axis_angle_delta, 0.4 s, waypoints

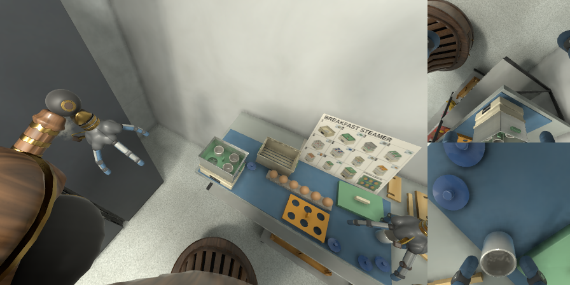R 368 -677 881, 0 1 -100, 98 -21 0, 180, tips 0 -141 158, 140 0 160, 1 58 179, -57 0 179. L 419 476 1095, 9 -26 -96, 44 88 -20, 195, tips 0 110 179, 110 0 179, 0 -110 179, -110 0 179. Base. Camera 106 15 1688, 60 14 -79, 22 -98 0

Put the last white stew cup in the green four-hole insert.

right position: 0.0 -0.1 -0.3; rotation: -0.93 -0.35 -0.10 0.2; gripper: 17.7; thumb: 0.0 0.0 0.0; index: 0.0 0.0 0.0; middle: -0.1 -0.4 0.1; ring: 0.4 0.0 0.1
left position: 0.0 0.0 0.0; rotation: -0.99 -0.11 0.01 0.1
base: 0.0 0.0 0.0
